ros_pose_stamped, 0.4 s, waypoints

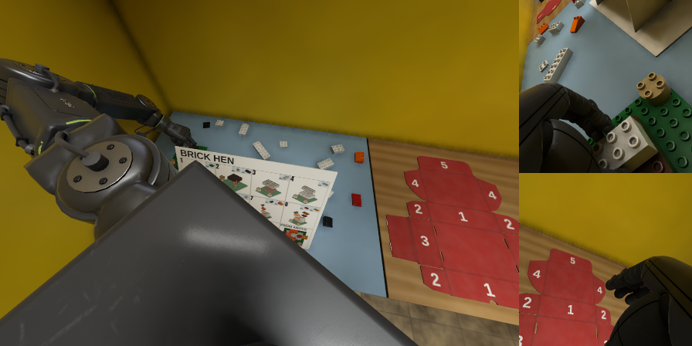R 461 -331 1263, 0 0 -100, 100 0 0, 81, tips 13 -10 103, 18 89 104, 3 90 105, -11 90 102, -24 88 86. L 246 560 887, -2 -1 -100, -52 85 0, 27, tips 13 -18 104, 20 -58 106, 6 -58 105, -8 -35 47, -18 -35 43. Base. Head 40 61. Camera 101 43 1488, 36 31 -88, 65 -76 0
right_pose: {position: {x: 0.4614, y: -0.3308, z: 1.2632}, orientation: {x: -0.707, y: -0.707, z: 0.001, w: 0.001}}
right_gripper: {position: 0.0806}
right_thumb: {thumb_x: 0.0125, thumb_y: -0.0103, thumb_z: 0.1033}
right_index: {index_x: 0.0178, index_y: 0.0890, index_z: 0.1043}
right_middle: {middle_x: 0.0033, middle_y: 0.0896, middle_z: 0.1053}
right_ring: {ring_x: -0.0105, ring_y: 0.0899, ring_z: 0.1022}
right_little: {little_x: -0.0237, little_y: 0.0878, little_z: 0.0858}
left_pose: {position: {x: 0.2458, y: 0.5603, z: 0.8872}, orientation: {x: 0.271, y: -0.963, z: 0.001, w: 0.009}}
left_gripper: {position: 0.0272}
left_thumb: {thumb_x: 0.0127, thumb_y: -0.0180, thumb_z: 0.1044}
left_index: {index_x: 0.0197, index_y: -0.0576, index_z: 0.1057}
left_middle: {middle_x: 0.0057, middle_y: -0.0580, middle_z: 0.1052}
left_ring: {ring_x: -0.0083, ring_y: -0.0352, ring_z: 0.0471}
left_little: {little_x: -0.0184, little_y: -0.0346, little_z: 0.0428}
base: {forward: 0.0000, left: 0.0000, turn_left: 0.000}
head: {pan: 0.705, tilt: 1.070}

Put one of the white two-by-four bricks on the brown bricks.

right_pose: {position: {x: 0.4613, y: -0.3311, z: 1.2631}, orientation: {x: -0.707, y: -0.707, z: 0.000, w: 0.001}}
left_pose: {position: {x: 0.2461, y: 0.5599, z: 0.8838}, orientation: {x: 0.271, y: -0.963, z: 0.001, w: 0.009}}
left_gripper: {position: 0.0133}
left_thumb: {thumb_x: 0.0117, thumb_y: -0.0180, thumb_z: 0.1044}
left_index: {index_x: 0.0197, index_y: -0.0565, index_z: 0.1056}
left_middle: {middle_x: 0.0058, middle_y: -0.0569, middle_z: 0.1052}
left_ring: {ring_x: -0.0083, ring_y: -0.0353, ring_z: 0.0469}
left_little: {little_x: -0.0180, little_y: -0.0342, little_z: 0.0432}
base: {forward: 0.0000, left: 0.0001, turn_left: 0.000}
head: {pan: 0.704, tilt: 1.069}
